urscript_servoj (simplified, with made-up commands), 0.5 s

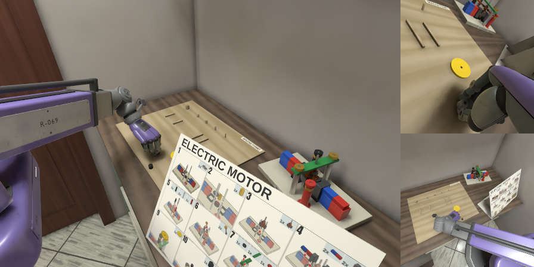R joints -46 72 65 -34 -87 116, 474 278 26, -1 0 -100, 44 -90 0, 6, tips 16 37 121, 24 60 122, 6 57 123, -8 30 74, -17 31 67. Torso joints 696. Base. Camera 282 -422 584, 41 72 -57, 86 -51 -3
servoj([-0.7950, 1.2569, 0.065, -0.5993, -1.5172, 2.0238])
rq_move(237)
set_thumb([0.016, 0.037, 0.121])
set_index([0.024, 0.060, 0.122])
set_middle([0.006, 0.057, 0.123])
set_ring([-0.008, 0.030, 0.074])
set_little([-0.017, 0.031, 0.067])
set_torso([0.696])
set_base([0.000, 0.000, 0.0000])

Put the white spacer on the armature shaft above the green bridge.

servoj([-0.7905, 1.3156, 0.055, -0.5993, -1.5632, 1.9871])
rq_move(255)
set_thumb([0.017, 0.050, 0.116])
set_index([0.023, 0.053, 0.120])
set_middle([0.005, 0.049, 0.119])
set_ring([-0.008, 0.028, 0.067])
set_little([-0.016, 0.030, 0.060])
set_base([0.000, 0.000, -0.0004])
